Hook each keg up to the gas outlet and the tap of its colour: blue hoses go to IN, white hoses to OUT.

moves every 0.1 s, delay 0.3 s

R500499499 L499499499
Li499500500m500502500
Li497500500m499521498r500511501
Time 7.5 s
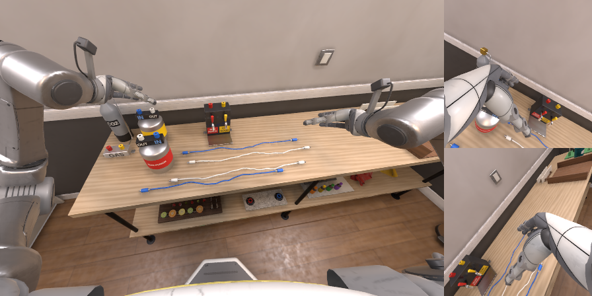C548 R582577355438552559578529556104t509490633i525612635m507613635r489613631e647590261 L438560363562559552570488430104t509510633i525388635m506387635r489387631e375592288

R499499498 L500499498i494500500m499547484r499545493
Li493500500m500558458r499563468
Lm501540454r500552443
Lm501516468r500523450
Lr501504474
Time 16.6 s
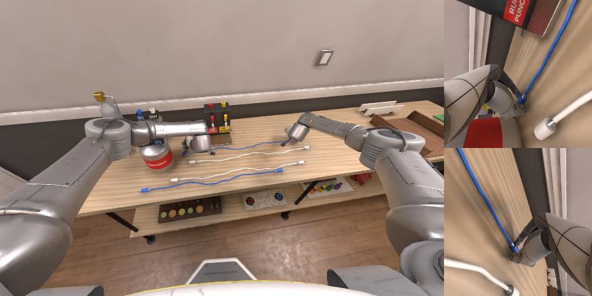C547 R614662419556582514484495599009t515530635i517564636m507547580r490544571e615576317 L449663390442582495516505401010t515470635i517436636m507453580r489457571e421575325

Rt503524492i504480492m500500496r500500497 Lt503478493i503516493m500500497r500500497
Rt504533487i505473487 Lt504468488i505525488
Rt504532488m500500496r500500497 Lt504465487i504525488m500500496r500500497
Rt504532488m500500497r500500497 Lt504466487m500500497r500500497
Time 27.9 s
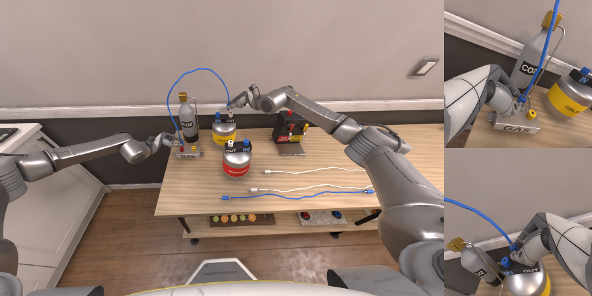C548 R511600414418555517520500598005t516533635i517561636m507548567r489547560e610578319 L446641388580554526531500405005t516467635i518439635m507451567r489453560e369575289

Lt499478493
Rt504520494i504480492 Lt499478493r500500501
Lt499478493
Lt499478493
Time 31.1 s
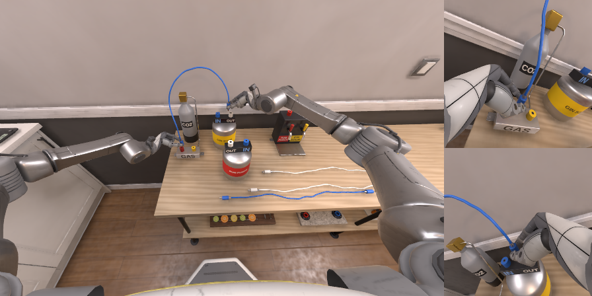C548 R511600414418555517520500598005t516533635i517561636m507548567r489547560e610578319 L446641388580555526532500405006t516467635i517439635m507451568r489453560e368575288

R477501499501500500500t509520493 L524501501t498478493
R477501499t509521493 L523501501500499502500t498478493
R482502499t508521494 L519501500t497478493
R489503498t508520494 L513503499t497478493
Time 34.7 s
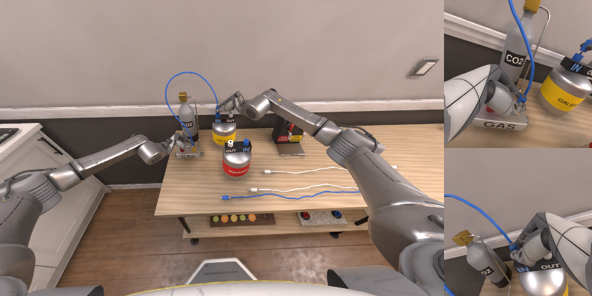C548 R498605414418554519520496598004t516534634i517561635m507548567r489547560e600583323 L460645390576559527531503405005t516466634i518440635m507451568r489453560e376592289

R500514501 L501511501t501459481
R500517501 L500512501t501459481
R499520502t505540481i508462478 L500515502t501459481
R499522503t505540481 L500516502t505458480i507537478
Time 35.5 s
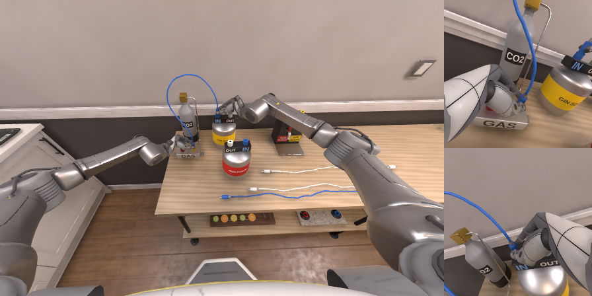C547 R497608416418553519520496598004t516535634i518562636m507548567r489547560e598585325 L459648392577558527531503405005t516466634i518440635m507451568r489453560e377593292

Rt505539481 Lt505458480
Rt505539481 Lt505458480
Rt505539481 Lt505458480
Rt505539481 Lt505458480
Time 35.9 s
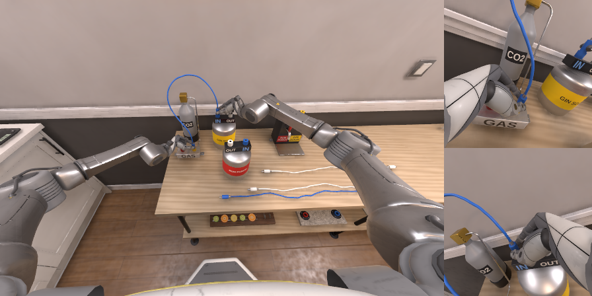C547 R497608417417553520520496598003t516536634i518562636m507548567r489547560e598585326 L460649393577558527531503405005t516466634i518440635m507451568r489453560e377593293

Rt505539481 Lt505458480
Rt505539481 Lt505458480
Rt505539481 Lt505458480
Rt505539481 Lt505458480
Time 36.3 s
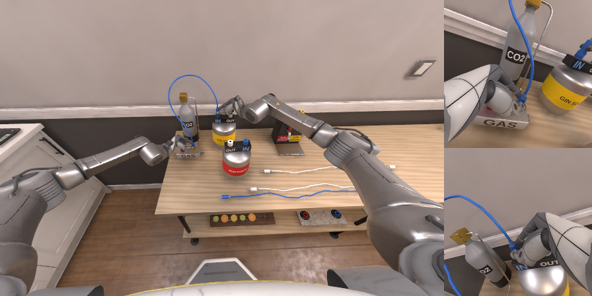C547 R497608417417553519520496598003t516536634i518562636m507548567r489547560e598585326 L460648393577558527531503405005t516466634i518440635m507451568r489453560e377593293

Rt505539481 Lt505458480
R499515502t505539481 L501510502t505458480
R499509501t505539481 L501506501t505458480
R500505501t505539481 L501502500t505458480
R500501500t505539481 L501499499t505458480
R500498499t505540481 L501497499t505458480
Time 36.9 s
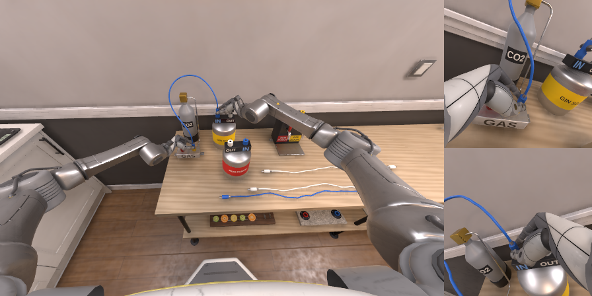C547 R497608416418553519520496598003t516536634i518562636m507548567r489547560e598585325 L460648392577558527531503405005t516466634i518440635m507451568r489453560e377593293

R500496498t504534485i506466482 L501496498t504463484i506532482
R501495498t501515495i502485494 L501495498t501484495i502514494
Rt500500499i500501500 Lt500501500i501500500
Rt500500499 Li500499500
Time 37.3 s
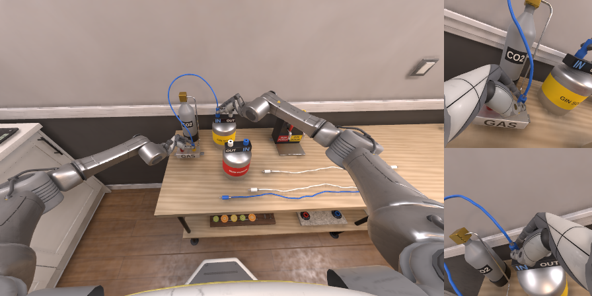C548 R498607414418555519520497598004t516535634i518562636m507548567r489547560e600583323 L460648390576559526531502405005t516467634i518440635m507451568r489453560e377593289

Rt500501500
Rt500501500i500501500 Lt500499500
Rt500499500i500501500 Lt500501499i500499499
Rt499495500i499506499m500500502r500499502 Lt499504499i499494499m500500502r500501502
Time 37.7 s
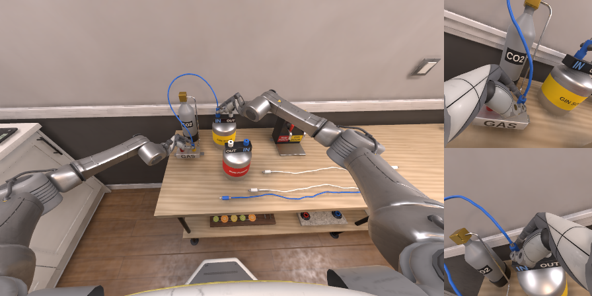C548 R498607413419555519520497598008t516532634i517564636m507548567r489547560e600583322 L460647389576559527531503405009t515469635i518438636m507451568r489453560e376593288

Rt499494500i499507499m500499505r500498506 Lt499505499i499491499m500501503r500502506
R500500498t499497500m500499508r501497507 Lt500502500i499493500m500502508r500503507
Rt500501500i499502500m500500505r501498507 Li499496501m500501505r500502507
R501500498t500500501i500502500m500500502r500499505 L499500498i500497501m500502505r500501505
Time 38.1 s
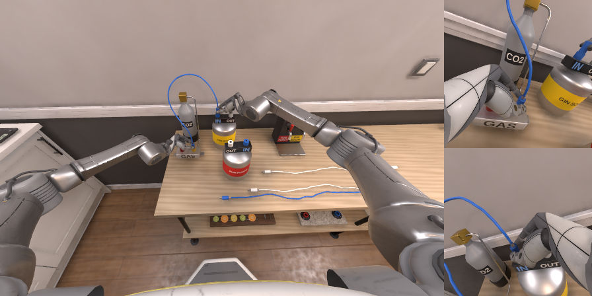C548 R498606414418555519520497598010t515531634i517566636m507548568r489547561e600583322 L460647389576559527531503405011t515470634i517435635m507451568r489453561e376593288

R503500498t500499500m500500502 L498500498m500501504
R509498497t500499500r500500502 L494499496
R514496496500500499500m499500502 L489497494500501501500m500500502r500500501
R521493496500500497500m499500502 L485494492500501503500m500499502
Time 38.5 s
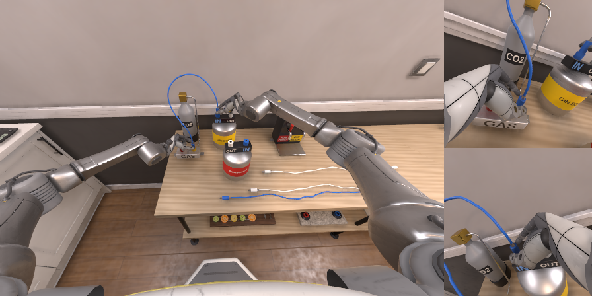C548 R498607414418555519520497598015t515528634i516572635m507548574r489543569e600583322 L460647389576559527531503405016t515472634i516427636m507453575r489456570e376593288

R528490497500499493500m500500502 L482491491499501506500
R534487497499499489500m500500502 L481488489498501510500e488473501
R539486497499499485500m500500502 L483484489498501514500e488468502
R541491492499498483500m500500502 L485480488497502516500e490466504
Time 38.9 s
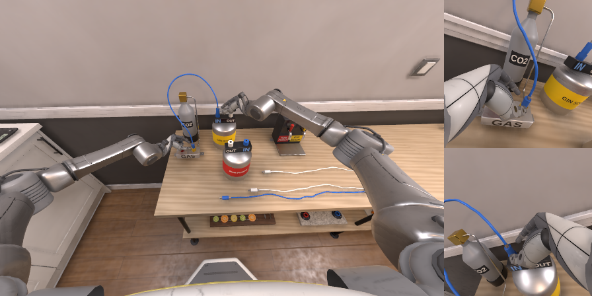C548 R504605413420556519521496598017t515527634i517574635m507547577r489543571e605581321 L455646388575561526531503405016t515472634i517426636m507454579r489457571e373589286

R542497486498498482500 L487478486497502518500e492467504
R541504481498498481500 L489477485497502519500e494468504
R539509477498498481500 L490477484496502519500
R536514474498499481500 L492478483496502519500
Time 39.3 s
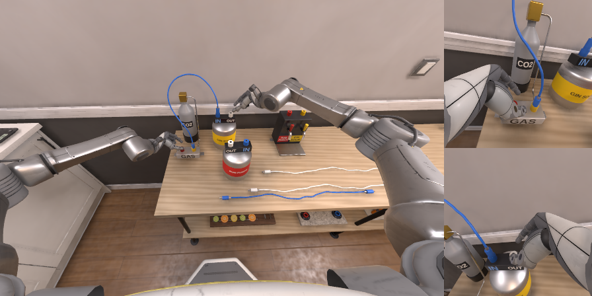C548 R520601411433572517518493598017t515527634i517574635m507547579r489543571e615569318 L446640383562575523528506404017t515472634i517426636m507453580r489457571e367577285

R534517473498499480500 L493477483497503519500
R532519472498498480500 L495477482497503518500
R531521471498498481500 L495477482496502518500
R529522470498498481500 L497477481496502519500
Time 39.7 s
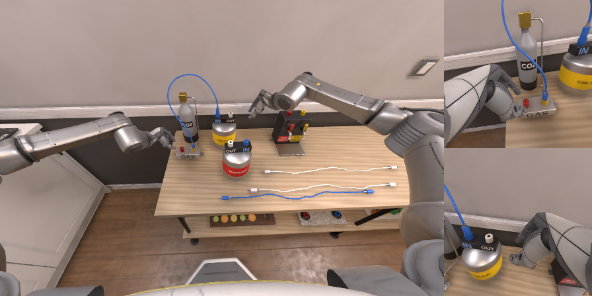C548 R538606402455588515514491599017t515527634i517574635m507547580r489543571e624561313 L440631377540590518524509403017t515472634i517426636m507453580r489457571e364564286

R529524469498498480500 L498477481496502519500
R528524470498499480500 L498478481496502519500
R528524470498499480500 L498478481496502519500
R527524469498499481500 L498478481497502519500
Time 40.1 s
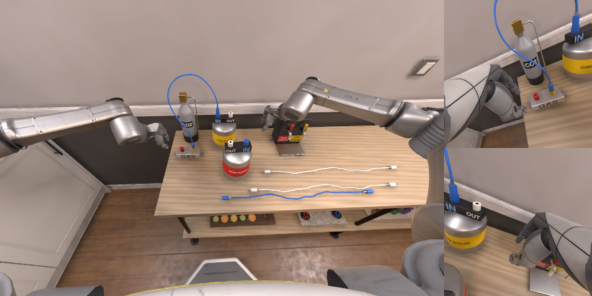C548 R553615390481598512509490599017t515527634i517574635m507547580r489543571e631556307 L437622369515598513518510402017t515472634i517426636m507453580r489457571e364553288

R527525469498498481500 L498478481497502519500
R527525470498498480500 L499479481496502519500
R528524470498499480500 L499479481496502519500
R529523470498499481500 L498479481496502519500
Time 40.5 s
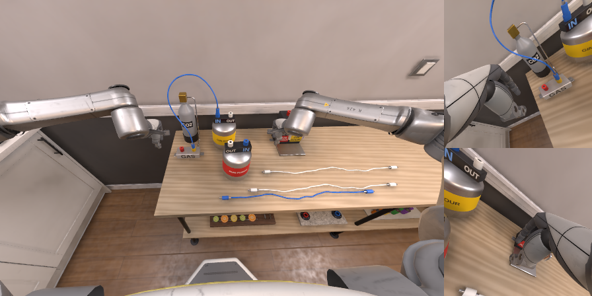C548 R567626378510599510504490599017t515527634i517574635m507547580r489543571e634555303 L434613361488599509513510401017t515472634i517426636m507453580r489457571e367545292

R529523471498499482500 L497480481496502518500
R526520475498499483500 L497482483497501516500
R522516479499499485500 L497486486497501514500
R515510486499499490500 L498490491498501510500
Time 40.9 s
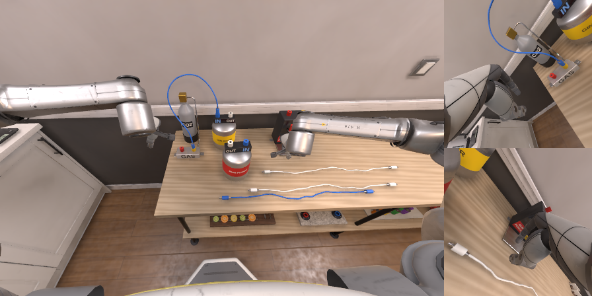C548 R581636365537592508499492600017t515527634i517574635m507547580r489543571e636556301 L432603353461592505508508401017t515472634i517426636m507453580r489457571e372538298

R508505492499500495500 L499494495499500506500
R503502496500500498500
R500500498500500499500
hold
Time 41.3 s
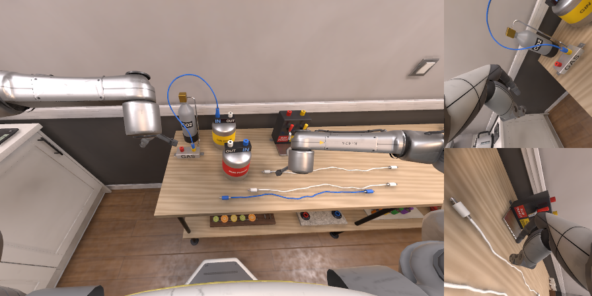C548 R591643357554584507496494600017t515527634i517574635m507547580r489543571e637559299 L430597348445584503504506400017t515472634i517426636m507453580r489457571e377533302

R499499499
hold
hold
R499499499 L499499498
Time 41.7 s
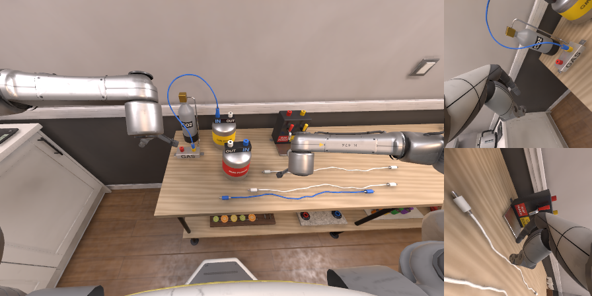C548 R593644356557582507496494600017t515527634i517574635m507547580r489543571e637560299 L430596347442582502505505400017t515472634i517426636m507453580r489457571e378533303

L498499498
hold
R499499499
hold
hold
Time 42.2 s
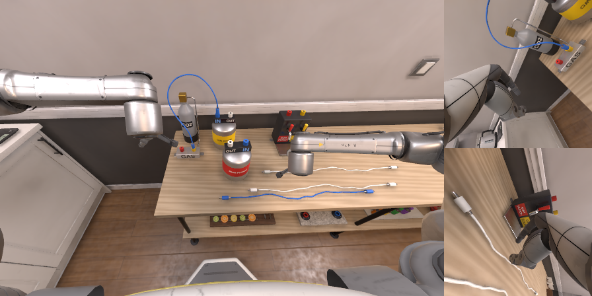C548 R593644356557582507496494600017t515527634i517574635m507547580r489543571e637560299 L430596347442582502505505400017t515472634i517426636m507453580r489457571e378533302

B500499500
B500494500
B500487500
L502499499 B500479500
B500471500
B500463500
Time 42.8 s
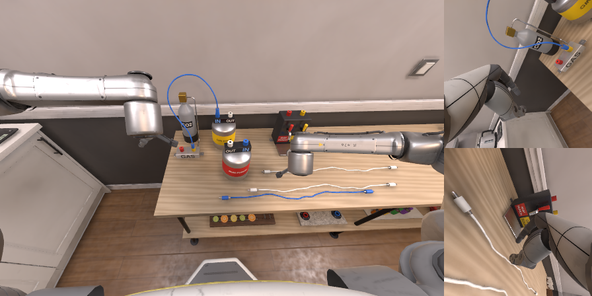C548 R593644356557582507496494600017t515527634i517574635m507547580r489543571e637560299 L430596347443582502505505400017t515472634i517426636m507453580r489457571e378532302

B500456500
B500451500
B500446500
B500441500
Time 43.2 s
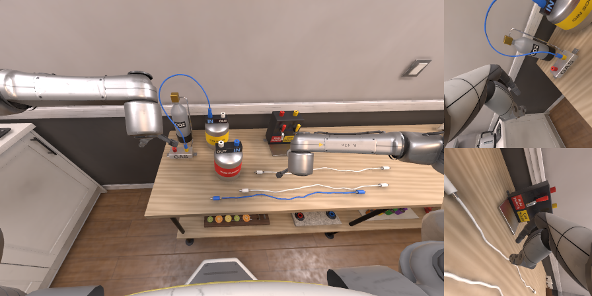C548 R593644356557582507496494600017t515527634i517574635m507547580r489543571e637560299 L430596347443582502504505400017t515472634i517426636m507453580r489457571e378533302

B500437500
B500434500
B500431500
B500430500
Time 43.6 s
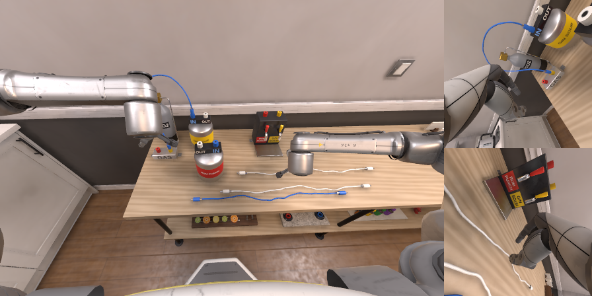C548 R593644356557582507496494600017t515527634i517574635m507547580r489543571e637560299 L430596347443582502504505400017t515472634i517426636m507453580r489457571e378533302

B500430500
B500431500
B500432500
B500435500
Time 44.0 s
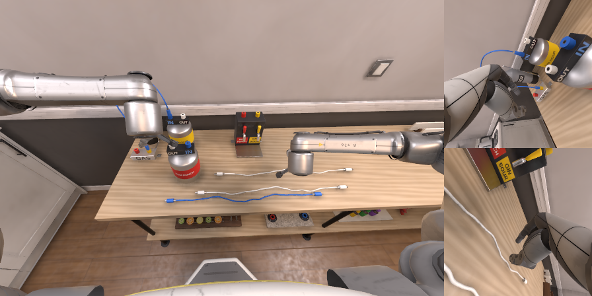C548 R592644356557582507496494600017t515527634i517574635m507547580r489543571e637560299 L430596347442582502505505400017t515472634i517426636m507453580r489457571e378533302

B500438499
B500442499
B500447500
B500453500
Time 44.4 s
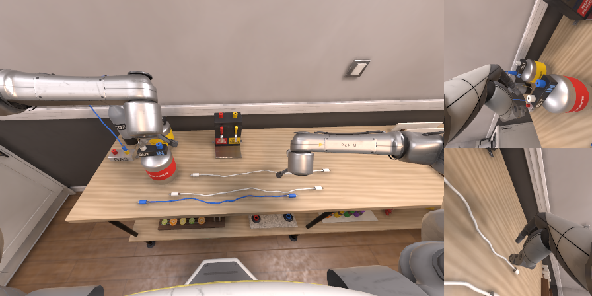C548 R592644356557582507496494600017t515527634i517574635m507547580r489543571e636560299 L429596347442582502505505400017t515472634i517426636m507453580r489457571e377533302

B500459500
B500466500
B500473500
B501481500
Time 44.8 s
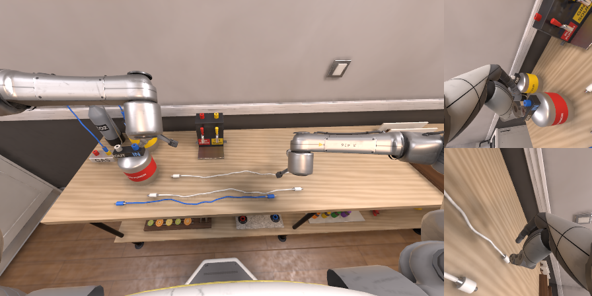C548 R592644356557582507496494600017t515527634i517574635m507547580r489543571e636560299 L429596347442582502505505400017t515472634i517426636m507453580r489457571e376533302

B501489500
hold
hold
hold
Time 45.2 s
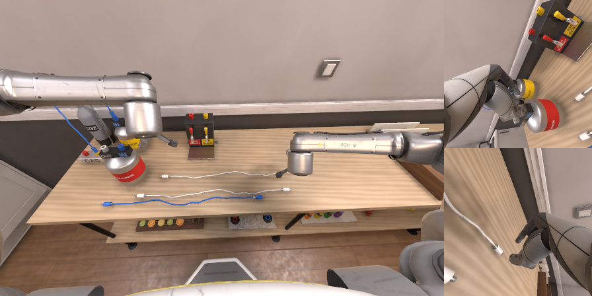C548 R592644356557582507496494600017t515527634i517574635m507547580r489543571e635560300 L429596347442582502505505400017t515472634i517426636m507453580r489457571e376533302

hold
hold
hold
hold
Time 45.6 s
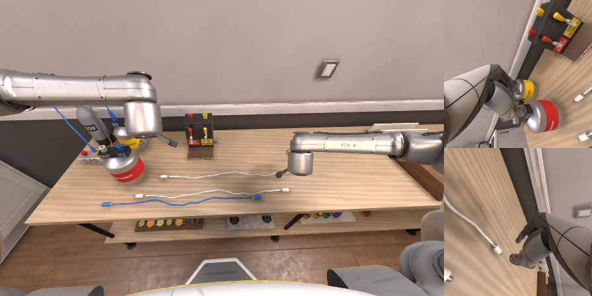C548 R592644356557582507496494600017t515527634i517574635m507547580r489543571e637560300 L429596347442582502505505400017t515472634i517426636m507453580r489457571e378533302

hold
R499499499 L499502499
R500500499 L500506499
R501502500 L500515499
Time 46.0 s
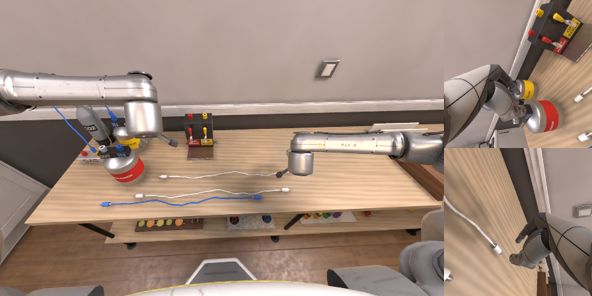C548 R592644356557582507496494600017t515527634i517574635m507547580r489543571e636560299 L430596347442582502505505400017t515472634i517426636m507453580r489457571e377533302

R501503500 L500525500
R501504500 L501535500
R501506500 L501542501
R501507501 L501547501
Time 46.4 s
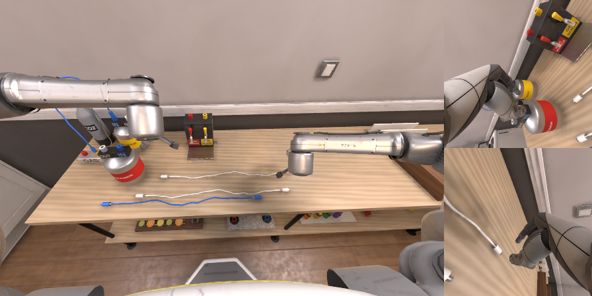C548 R593645356557582507496494600017t515527634i517574635m507547580r489543571e637560300 L430600347442582502505506400017t515472634i517426636m507453580r489457571e378535303

R501508501 L501549501
R501509501 L501550500
R501509500 L501550500
R501507500 L501548500
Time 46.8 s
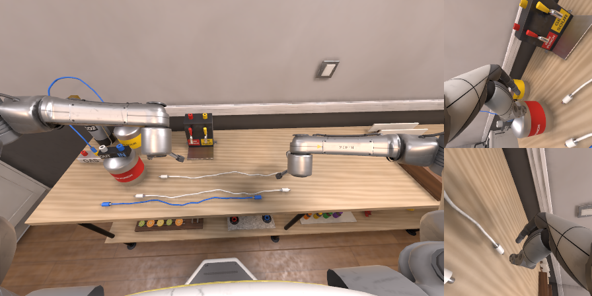C548 R593647356557582507496495600017t515527634i517574635m507547580r489543571e636562300 L430618348442582501505505400017t515472634i517426636m507453580r489457571e380545307

R501506500 L501545500
R500505500 L501538500e506528500
R500504499 L500529499
R500502499 L500518499
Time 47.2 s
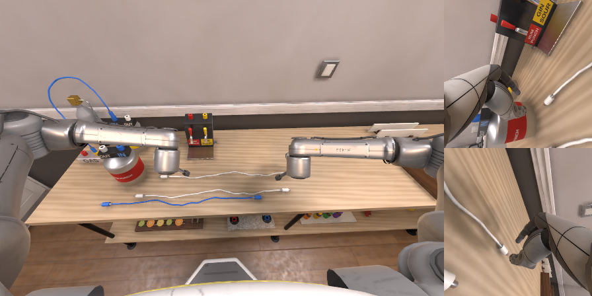C548 R594651357557582507496494600017t515527634i517574635m507547580r489543571e636564300 L431639348442581501505505400017t515472634i517426636m507453580r489457571e384559309

L500508499
L500502499
R499499499
hold
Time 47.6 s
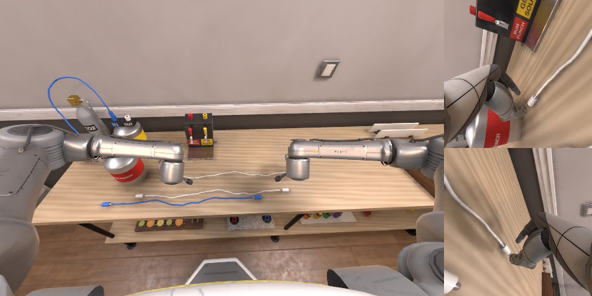C548 R594654357557582507496494600017t515527634i517574635m507547580r489543571e635565300 L431653349442582502505505400017t515472634i517426636m507453580r489457571e386569309

hold
R501503500 L498504499
R503508500 L496509500
R504513500 L495513501
R505515501 L495516501500499500500
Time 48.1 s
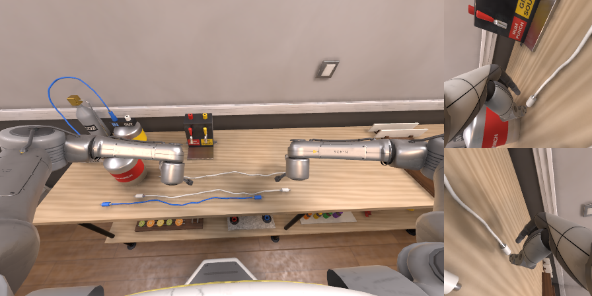C548 R594654357557582507496494600017t515527634i517574635m507547580r489543571e635565300 L431654349442582502504506400017t515472634i517426636m507453580r489457571e387569309

R503515500 L497515500
R501512500e496505504 L498513500
R501508499e495501506 L499509499
R500504499e496498506 L499505499
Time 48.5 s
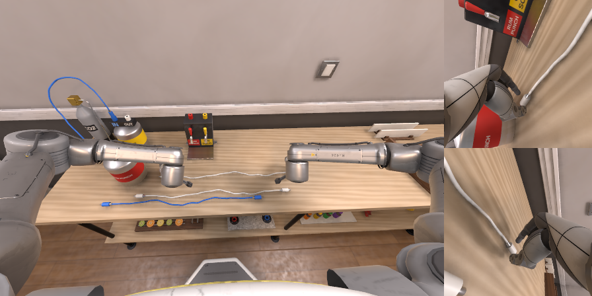C548 R596660358557582507496495600017t515527634i517574635m507547580r489543571e635568300 L429660349442582501506505400017t515472634i517426636m507453580r489457571e387572309

L499503499
hold
Rt501503500i500498500 Lt500498501i499504500
Rt501504500i500496500 Lt501497501i500506500
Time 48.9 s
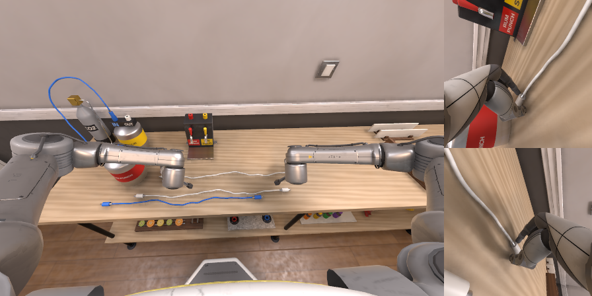C548 R597663359557582507496494600016t515528634i517574635m507547580r489543571e633569302 L429663350442582501505505400016t515472634i517426636m507453580r489457571e388574309

Lt501496500i500506500
Rt501505500i500496500 Lt501494500i501506500
Rt501505500i500496500 Li500506500
Rt501506500i500496500 L499504500t501494500i500506500
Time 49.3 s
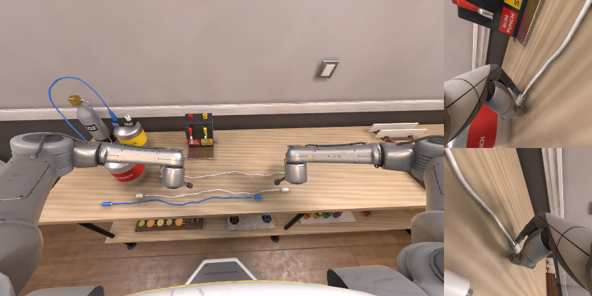C547 R597663359557582507496495600014t515529634i517571635m507547580r489543571e633568303 L429663350442582501505505400014t515471635i516430636m507453580r489457571e388574310

Rt501507500i500495500 Lt501492500i500506500
Rt501507499i500495500 Lt502491499i501507500
Rt501509499i500495500 Lt501492499i500503500
Rt502509499i501495500 Lt502484495i502512495m500500499r500500499
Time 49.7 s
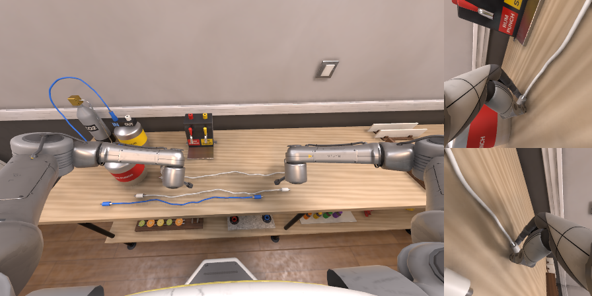C547 R597663359557582506496495600011t515530635i517567635m507547580r489543571e633568303 L429663351442581501505505400009t515470635i517437636m507453580r489457571e388574310

Ri500498500 Lt503474491i504521490m500500497r500500497
Rt501511497i501494498 Lt504465487i505528486m500500496
Rt503522493i503484493m500500497r500500497 Lt504466487i505526487r500500497
Rt504532488i505475488 Lt504466487i505525488m500500497r500500497
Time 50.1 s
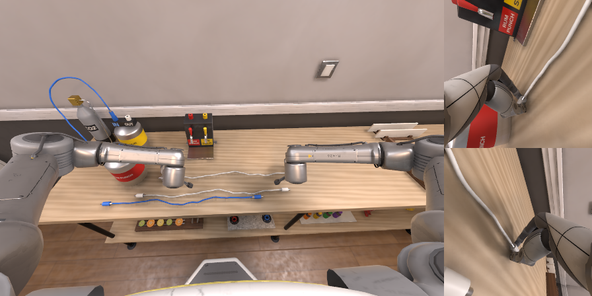C547 R597663359557582506496495600008t515531636i517562636m507547580r489543571e633568303 L429663351442581500506504400007t515470635i517441636m507453579r489456571e388574310

Rt504535486i504476488m500500496r500500497 Lt504466487m500500497r500500497
Rt504534487i504477489m500500497r500500497 Lt504466487m500500497r500500497
Rt504533487m500500497r500500497 Lt504466487m500500497r500499497
Rt504533487m500500497r500500497 Lt504466488m500500497r500499497
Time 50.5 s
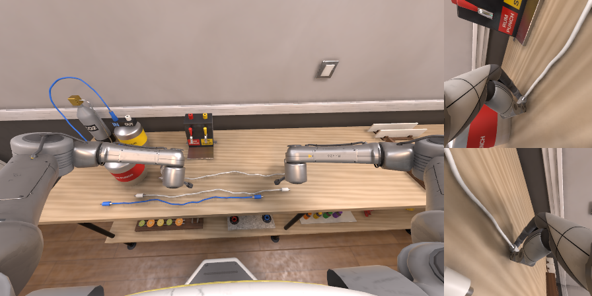C547 R597663359557582506496495600006t515531635i518559634m507547577r489544569e633568303 L429663351442581500506504400006t515469635i518442635m507453575r489456567e388574310

Rt504533487m500500497r500501497 Lt504466487m500500497r500499497
R499503501t506542481i506468482m500500497r500501497 L499503501t506458481i507533481m500500497r500499498
R498501501t506544479i506466480m500500497r500501497 L500501501502500499500t506456480i507535480m500499498r500499498
R496498502501500502500t506544479m500500497 L501496501503499498500t507455479i508536479m500499498r500499499
R493493503501500504500t506544479m500501497r500501498 L503489501503498496500t507455479r500499499
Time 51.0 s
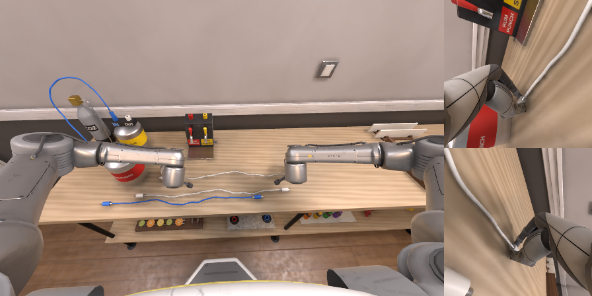C547 R597663359557582506496495600005t515532635i519559635m507547573r489544564e633568303 L429663350442581500505504400006t515469635i518442635m507453570r489455562e388574310

R488486504501500506500t506543479 L504479500505496494500t506458481i507535480
R483479506501501508500t505537484i505472485m500501498r500501499 L505471499507495492500t504466487i505528486m500499499r500499499
R478476509501501511500t504529490i504479491m500501498r499501498 L505467500508494490500t503474491i503520491m500499498r500499499
R472476513501501513500t503523493i502484494 L504465503508492489500t503474491m500500499e488489493
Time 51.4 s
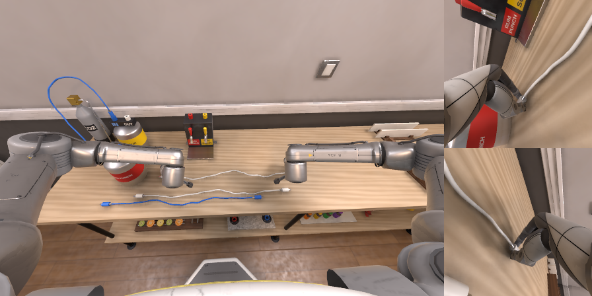C548 R595662359555583507496495600005t516533635i518560635m507548569r489545561e633567301 L430661350444583501507506400005t516467635i518441635m507451568r489454560e387573308

R469477516501501514500t503522493r500501499 L501464506509491488500t504471489i499525488
R467478518501502516500t503522493r500501501 L497465507510491487500t505468487i491527485m500501501
R466478518501502517500 L492465508510491487500t506465485i495533481r500500501
R465478518501501517500t503521493i504481492m500500501r500500501 L488466509510491487500t507466486i503533483
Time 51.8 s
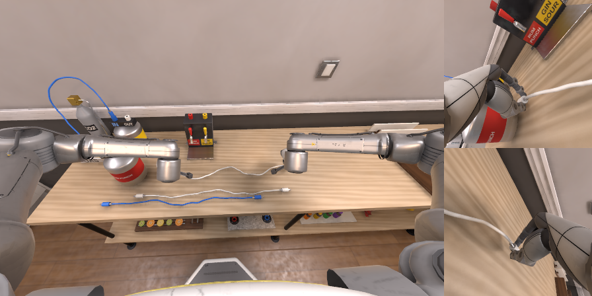C548 R585653364542591507498493600006t516533635i517561635m507549567r489546559e633563303 L433648351457590507518516403003t516466634i532443635m507451566r489453559e382568306

R466479519502501516500t503525491i504477490 L485468511510491486500t506469488i504528486
R466479519502502516500t504529489i505473487 L481471512509492487500t506477493i503520492m500499500r500500499
R465480519501502517500t504532487i502470485 L478474513509492487500t505478493
R466481519501501517500t505536484i502467481 L476476513510491487500t506478493
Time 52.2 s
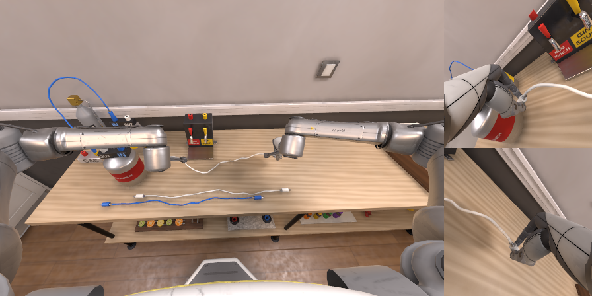C548 R570644371519598507502492600006t516534635i517562636m507549567r489547560e631561305 L431633355473595516535525410005t516466635i518439636m507452567r489453560e374561300

R466481519502501517500t506540481i506464479 L474478513510491487500t506478493r500500501
R467480519502502517500t506541480i507463478 L472479513510491487500t506478493
R467480519501502517500t506541480 L470481514510491487500t506478493
R467481519501501516500t506541480 L470483514510491487500t506478493
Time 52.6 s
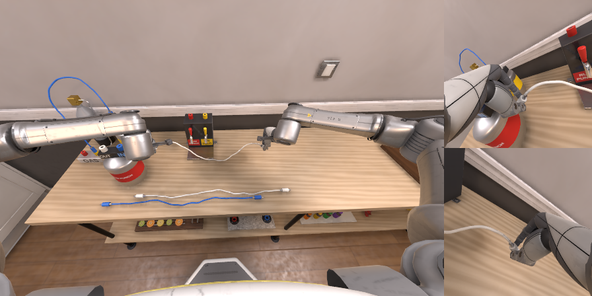C548 R553636380495600508507492599005t516534635i518561635m507549567r489547560e628561309 L423621362490596527552528419006t516467635i518439636m507451567r489453559e366555290

R466481519502501516500t506541480 L470484515511492486500t506478493
R467480519502502517500t506541480 L469486515511492486500t506478493
R467480519502502517500t506541480 L468487514510491487500t506476492i503523490
R467481520502501517500t506541480 L468488514510491487500t506477493i503522491
